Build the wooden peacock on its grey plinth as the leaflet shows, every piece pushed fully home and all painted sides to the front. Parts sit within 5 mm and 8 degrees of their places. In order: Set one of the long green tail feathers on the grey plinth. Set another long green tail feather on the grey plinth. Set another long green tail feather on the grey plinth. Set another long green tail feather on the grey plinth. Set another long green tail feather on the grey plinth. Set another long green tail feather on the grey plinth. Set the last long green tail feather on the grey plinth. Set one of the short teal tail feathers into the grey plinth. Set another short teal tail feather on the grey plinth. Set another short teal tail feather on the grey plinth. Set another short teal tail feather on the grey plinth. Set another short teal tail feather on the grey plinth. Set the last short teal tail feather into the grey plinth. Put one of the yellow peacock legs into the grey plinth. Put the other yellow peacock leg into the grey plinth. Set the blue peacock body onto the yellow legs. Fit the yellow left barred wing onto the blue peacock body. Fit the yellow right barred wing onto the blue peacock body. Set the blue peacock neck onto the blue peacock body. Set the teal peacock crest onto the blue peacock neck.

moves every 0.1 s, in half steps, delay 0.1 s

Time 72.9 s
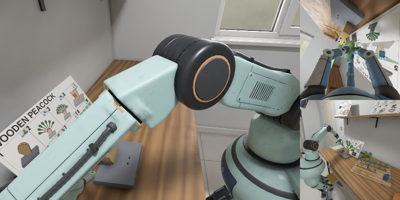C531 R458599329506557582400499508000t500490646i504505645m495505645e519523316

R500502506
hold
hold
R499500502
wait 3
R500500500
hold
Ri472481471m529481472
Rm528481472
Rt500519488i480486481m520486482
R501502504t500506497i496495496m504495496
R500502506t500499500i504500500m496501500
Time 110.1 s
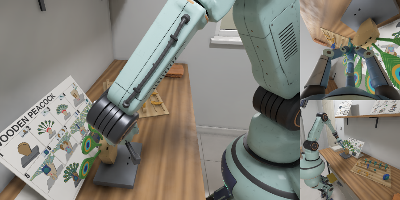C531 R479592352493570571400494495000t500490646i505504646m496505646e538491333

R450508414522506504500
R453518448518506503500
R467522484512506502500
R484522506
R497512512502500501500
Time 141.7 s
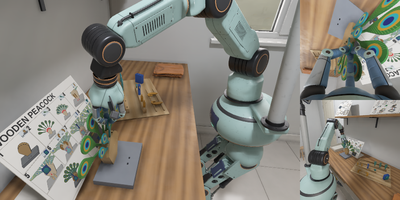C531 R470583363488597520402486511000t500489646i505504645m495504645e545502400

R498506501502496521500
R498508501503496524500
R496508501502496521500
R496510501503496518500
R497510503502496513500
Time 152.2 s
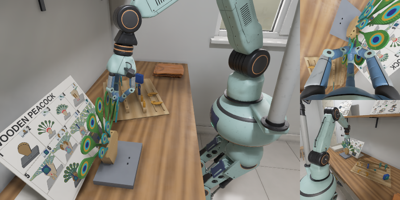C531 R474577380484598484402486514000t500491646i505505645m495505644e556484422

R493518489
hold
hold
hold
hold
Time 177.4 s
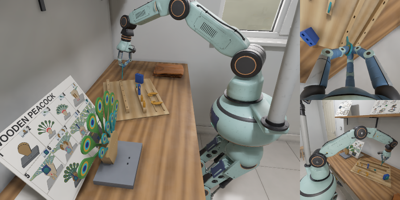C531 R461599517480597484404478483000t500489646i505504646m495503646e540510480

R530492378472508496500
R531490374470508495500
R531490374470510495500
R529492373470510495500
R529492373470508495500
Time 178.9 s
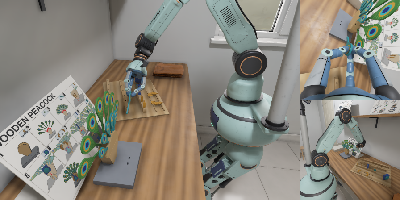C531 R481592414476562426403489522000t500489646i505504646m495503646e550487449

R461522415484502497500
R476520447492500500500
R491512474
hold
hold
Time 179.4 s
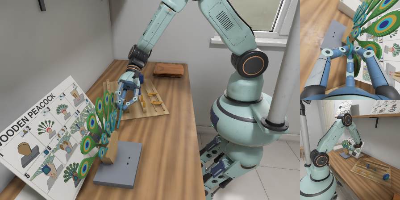C531 R475596401477557421403492523000t500489646i505504646m495503646e543493445

hold
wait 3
R501500498500502500500
R501502496501506504500
R501502496502508507500
R501504496502510507500
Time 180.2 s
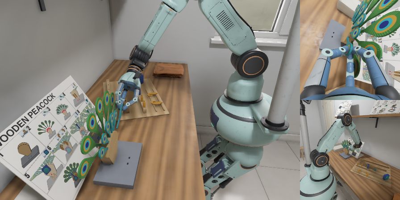C531 R475596400472557422404489527000t500489646i505504646m495503646e544492444

R499504496
R499506496501502502500
R497506497
R497506495
R497506495
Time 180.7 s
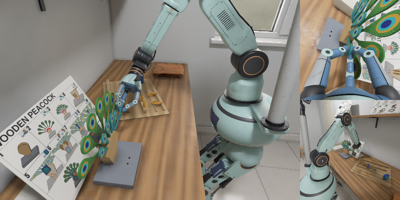C531 R474597399469556424405487529000t500489646i505503646m495503646e544492443

R497506495500502500500
R497504495501506504500
R497504495502514509500
R495504494500518513500
R495504494500520513500
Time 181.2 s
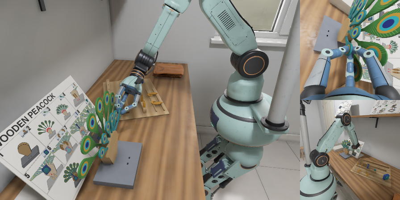C531 R473599398459555427409481537000t500489645i505504646m495504646e545491442

R494506492502518513500
R497506491503514511500
R496508493502510507500m532480469
R496508493
R497508491
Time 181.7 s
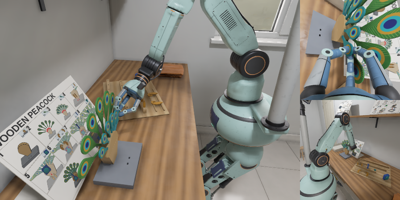C531 R472600396448552432415474546000t500490645i505505646m495505646e545491439

R497506491
R497506491
R498506491
hold
hold
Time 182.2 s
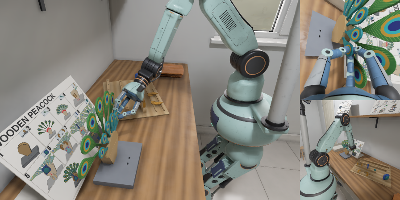C531 R472601394448552432415474546000t500490644i505505646m495505646e544492438

R497504495
hold
R500500500
hold
hold
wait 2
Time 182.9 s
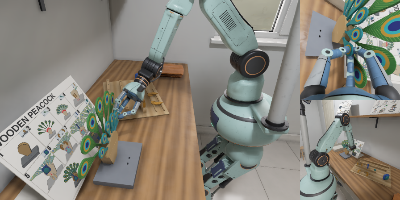C531 R472601394448552432415474546000t500490644i505505646m495505647e544492438

R499502498t500521487i473482475m529481473
R497504495t500508494i489491488m512490487
Rt500493501i509502499m491502498
Rt500487502i516506500m483506500
Rt500486503i516506502m483506502
Rt500490502i513505502m486505502
Rt500497501i505502501m495502501
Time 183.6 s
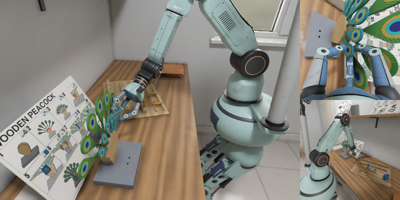C531 R471602394447552433415474546028t500477646i519511646m481510646e544492438

Rt500501500i500500501m500501500
R503496505m502500500
R509490513i498500500
R520482525
R531472536500498500500m501500500
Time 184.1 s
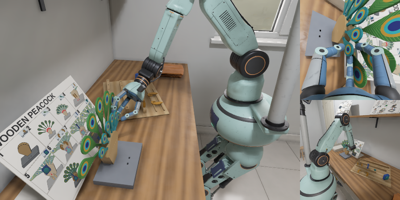C531 R473600396447552433415474546031t500477646i521512647m479512647e546490440

R543480538507488498500
R550500529516476494500
R555520525527464493500
R559532532536456492500
R557538546542452494500
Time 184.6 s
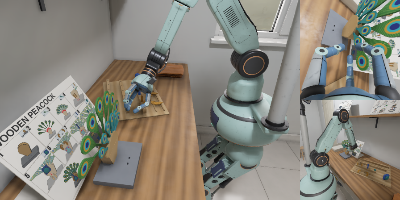C531 R487600405463563432407472524031t500477646i520512647m480512647e553485444

R552538563545452495500
R544534578549452498500
R530528588550454500500
R518522599551456503500
R508516607553458505500
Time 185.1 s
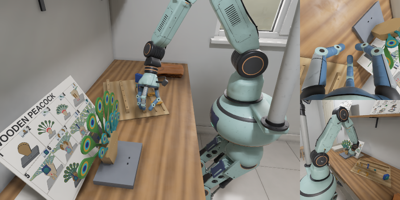C531 R499610425488589455408474472031t500477646i520512647m480512647e555483446

R497514610552458509500
R487518607551460511500
R481524590543466509500
R483528564531476507500
R489522536519486506500
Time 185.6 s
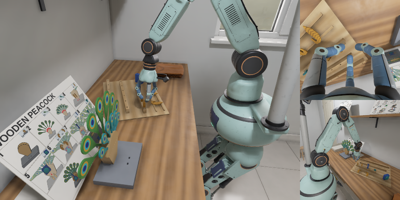C531 R497615453490599492426487434031t500477646i520512647m480512647e554484448

R495512515
hold
hold
hold
hold
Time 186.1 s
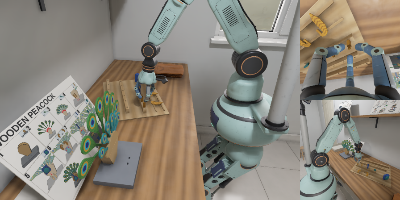C531 R496618456488599497429489431031t500477646i520512647m480512647e553485448

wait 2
R498506499t500512500i490494500m510494500
R499516498
R499530498t500508500i492496500m508495500
R499538498t500505498i493496497m507496497
R496532499502498501500t500502500i497498500m503498500
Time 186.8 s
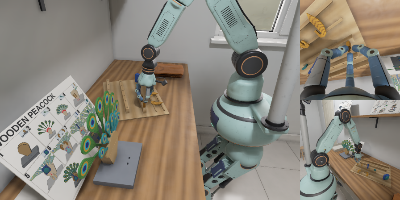C531 R496622456488599497429489431010t500488647i511507647m489506647e549488448

R498522499t500506498i493496497m506496497
R501520498500500500500t500507497i495497497
Rt500508496i494497496m508491495
Rt500509496m508490494
R498502499t500509496i495497497m509489494
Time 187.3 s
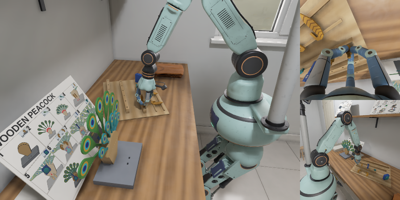C531 R496626456488599498429490430007t500487647i507504645m489509647e547490448

Rt500510495i494497497m510488493
Rt500511494i493496496m511488492
Rt500512494i492496495m512487491
Rt500513494i491495495m513486491
Rt500514493i490495494m513485490
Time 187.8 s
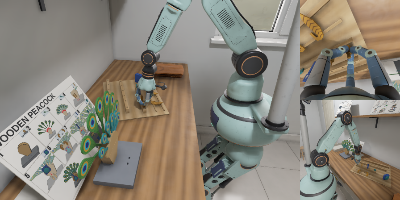C531 R495626455488599498429490430006t500487647i506504644m490508647e547490448

Rm514484489
R498498499t500516492i489495493m515484488
R498488499t500517491i489494493m516483487
R499472498t500516492i490495494m515483488
R500452492t500517491i489494493m517482487
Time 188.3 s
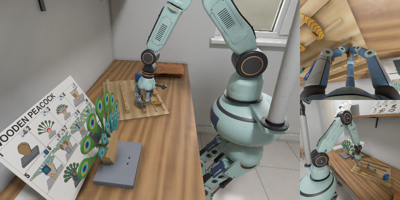C531 R495623455488599498429490430006t500487647i506503644m489508647e549488448

R502440480500502500500t500518490i488494492m518482485
R502454451500506500500t500515492i491495495m515483488
R503476420501510498500t500514493i493497496m513484490
R502494396502512499500i494498497m512484490
R497500382502514499500
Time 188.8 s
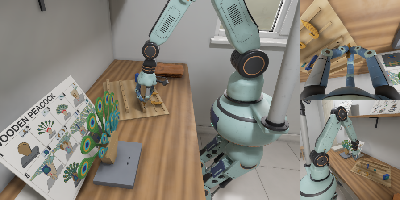C531 R496614439488599500424491435006t500487647i506504644m489508647e556483440

R497502378501516498500
R496502380501516498500t500516491i492496495m514482488
R495502377501514498500t500517490i491495494m516481486
R492500379500514500500t500519490i489494493m517480485
R492502379500516500500t500518490
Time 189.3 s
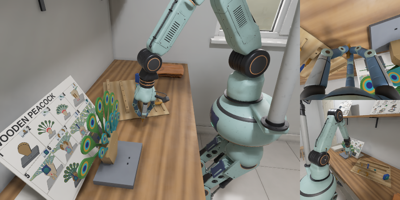C531 R495614406489599503416493446006t500487647i506503644m489507647e553486424

R491502376501516498500
R479504381501514498500i490495494
R466508390500514500500
R455524414498512499500
R450538435498508499500
